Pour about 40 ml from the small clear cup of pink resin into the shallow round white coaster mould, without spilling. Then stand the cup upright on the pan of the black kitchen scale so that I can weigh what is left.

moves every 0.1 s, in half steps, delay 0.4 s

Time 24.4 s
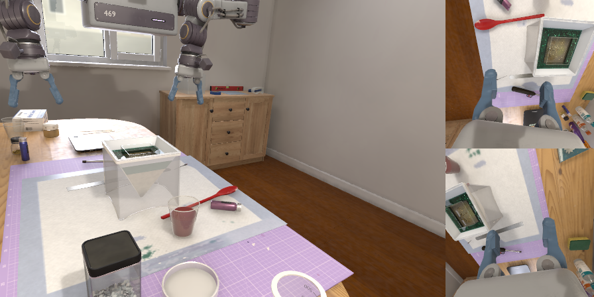C518 R396531405514598489414506450072e353429421 L474530451494599486407489465072e513459496

hold
B501501499
B503505496
B507509491
B511514487
B514519482
B518524478
B521529474
B525533470
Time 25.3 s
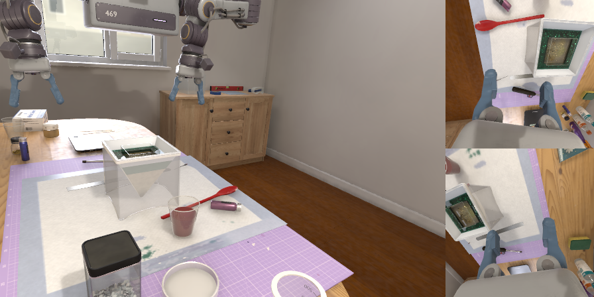C518 R396531405513599489413506451072e354429421 L475530450494599486407489466072e515459494

B528536466
B531540463
B533543460
B536547456
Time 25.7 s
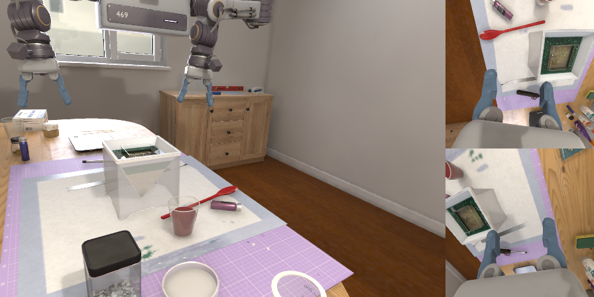C518 R401531405513598488410506456072e359430424 L482530445493599486405489471072e525459487

B539550453
B541552451
B543554449
B545556446
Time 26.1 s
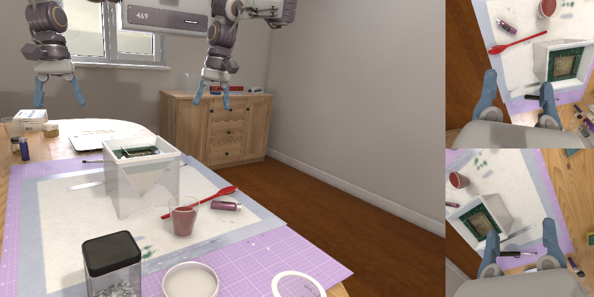C518 R410531406512598487406507465072e370429429 L495530437492599487402489481072e541459474

B547558444
B548560443
B548561443
B549561442
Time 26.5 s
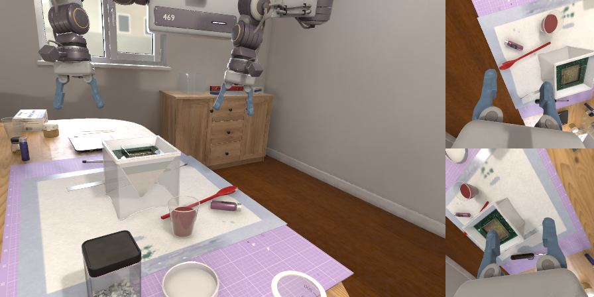C518 R421531404510598486403507479072e385429433 L509530424490599489401489495072e561459454

B549561442
B549561442
B549561443
B548560443
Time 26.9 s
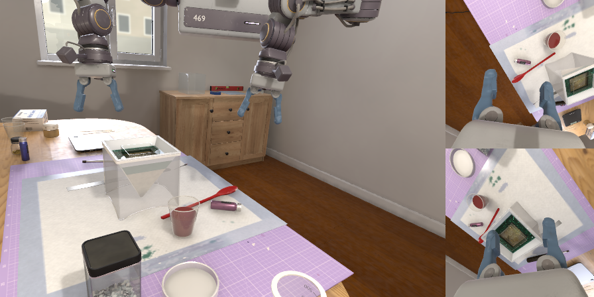C518 R433531401507598484400507495072e402429435 L524530406488599490401489511072e580459427

B547559444
B545557445
B544555448
B542553450
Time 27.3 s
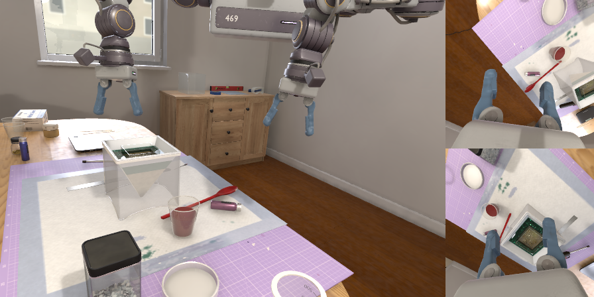C518 R446531395505598483401507511072e421429434 L536530385487599492404489527072e594459397

B540551452
B538548455
B535545458
B532542461
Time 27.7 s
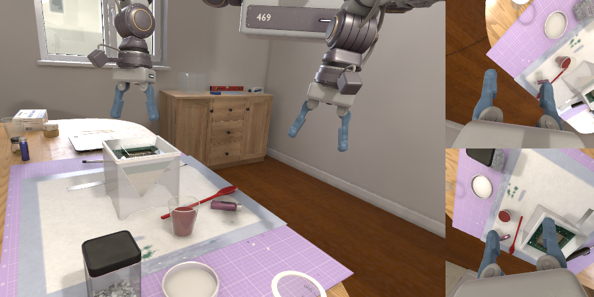C518 R456531388502598483404507527072e437429430 L543530364486599495410489542072e603459367

B529538464
B526534468
B522529473
B519525477
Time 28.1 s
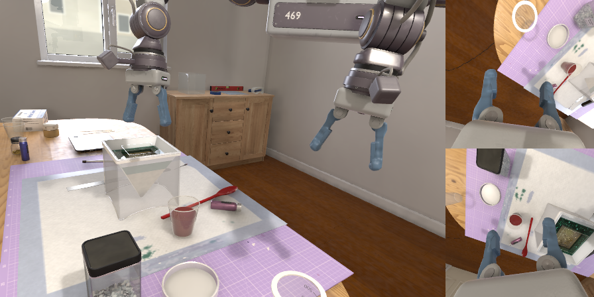C518 R464531381500598483408507539072e451429425 L547530345485599496416489553072e607459341

B516521481
B512517484
B508512489
B505507494
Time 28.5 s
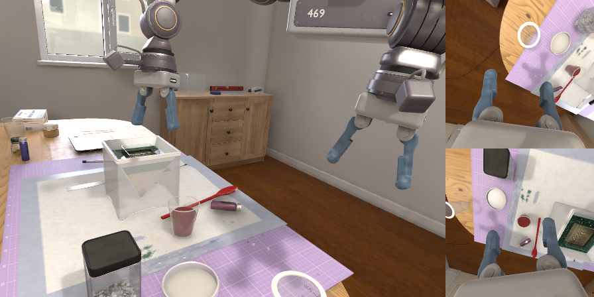C518 R469531375498598483412507547072e460429420 L549530332485599498421489561072e608459322

hold
hold
hold
hold
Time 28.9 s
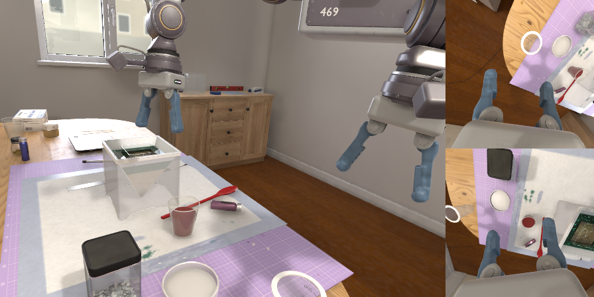C518 R471531372497598483415507552072e464429418 L549530326485599499424489565072e607459312

hold
R503506506499500501500
R507512512497500503500
R518526525495502506500
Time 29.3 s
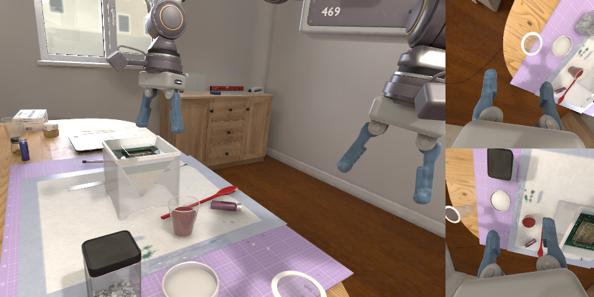C518 R471531372497599483415506552072e465429417 L549530325485599499425489565072e607459312

R527540539489504509500
R540560554481506515500
R549574565474508519500
R553582572468508525500
R556582572467510527500
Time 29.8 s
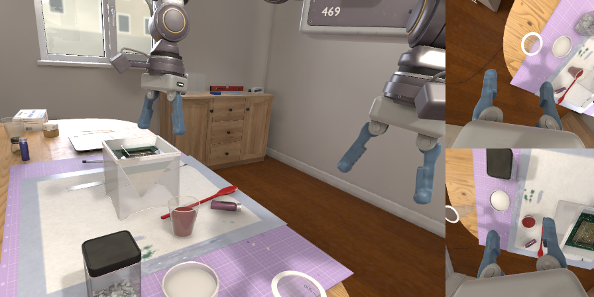C518 R472532373496598482415506552072e464430418 L549530325485599499425489565072e607459312

R549578571468512528500e498636572
R538572568471512528500e509648544
R525568567474514528500e523660511
R518572566477512528500
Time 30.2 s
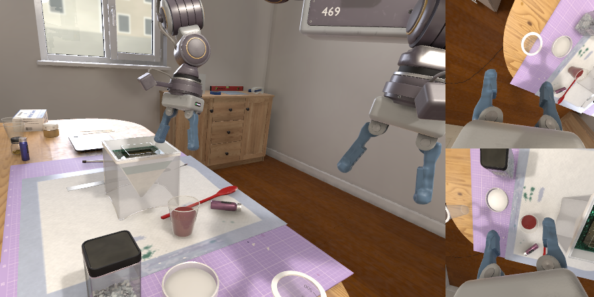C518 R479543381487595471416505553072e461440423 L549530325485599499425489565072e607459311

R523580563475512526500e567686481
R527584556474510525500e584678516
R528586546475510521500e589650542
R521576533478508518500e581612551
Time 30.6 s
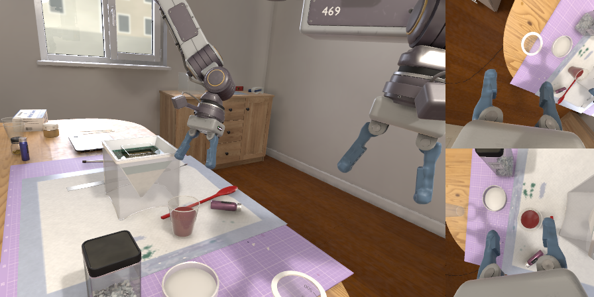C518 R487554390474587457418503557072e461461429 L549530325485599499425489565072e607459312

R512560519485506513500e562574539
R506542508e542544526
hold
R500512500497500503500
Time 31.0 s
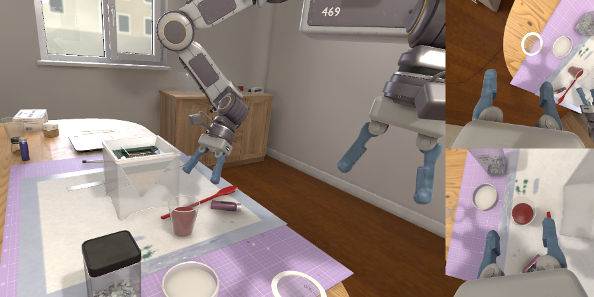C518 R490567398462577449421500561072e471486429 L549530325485599499425489565072e607459312

hold
R500502500
hold
hold
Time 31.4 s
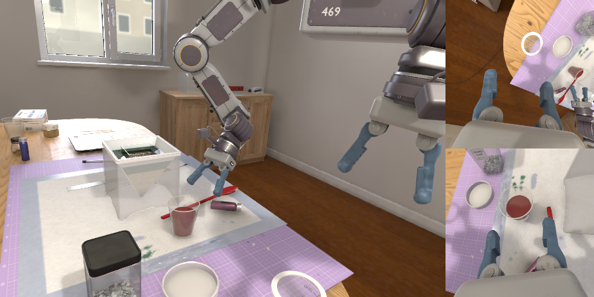C518 R492574401456571445422500563072e479496434 L549530325485599499425489565072e607459312

R497504497
R493512490
R487524479e498500496
R479538470
R472550460
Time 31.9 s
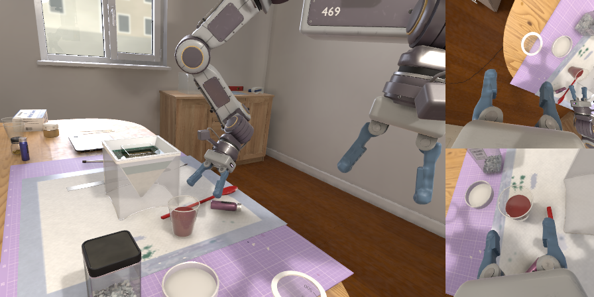C518 R492575401455571445422500563072e480496434 L549530325485599499425489565072e607459312

R466556454
R466552457
R471544464
R478534474
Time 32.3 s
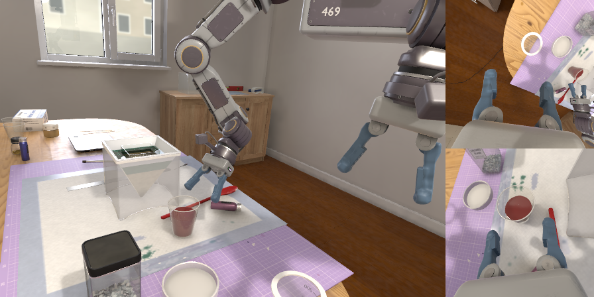C518 R490578399455570445422500563072e480496433 L549530325485599499425489565072e607459312

R484524482
R490516488
R494510492
hold
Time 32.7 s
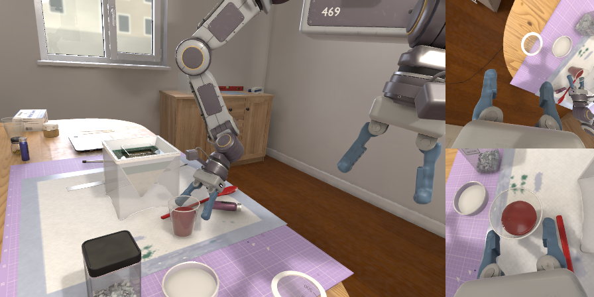C518 R485586392455570444422500563072e481498430 L549530325485599498425489565072e607459311

hold
hold
R500500500500500500490
hold
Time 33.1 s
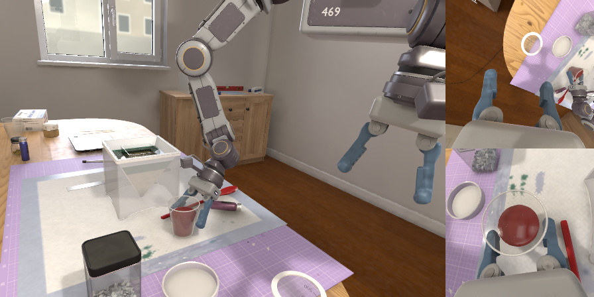C518 R483589390455570445422500563072e481499429 L549530325485599499425489565072e607459312

hold
hold
hold
hold
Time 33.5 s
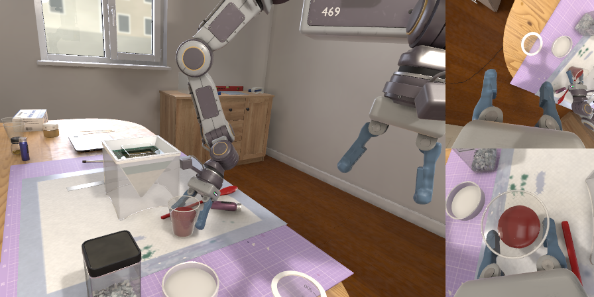C518 R483590389456571445422500563071e481499429 L549530325485599499425489565072e607459312

hold
hold
hold
hold
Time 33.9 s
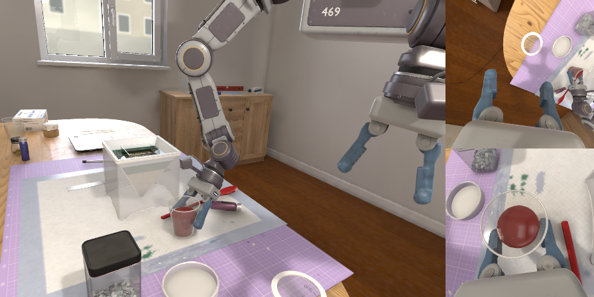C518 R483590389456571445422500563062e482499429 L549530325485599499425489565072e607459311

hold
hold
R500500500500498500495
R500500500500498500497
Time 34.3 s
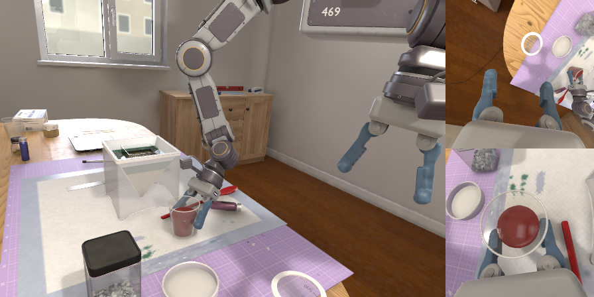C518 R483590389456571445422500563062e482499429 L549530325485599499425489565072e607459311

hold
hold
hold
hold
hold
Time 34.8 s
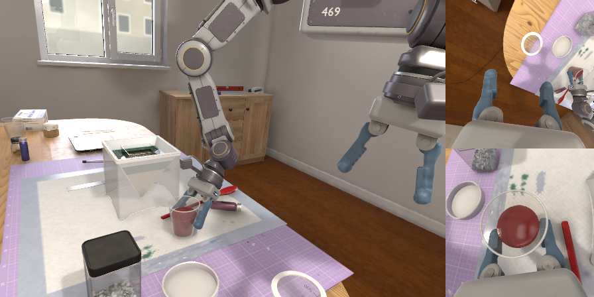C518 R483590389456571444422500562062e481499429 L549530325485599499425489565072e607459311

R500500500500500500497
hold
R500500500500500500496
R500500500500500500509
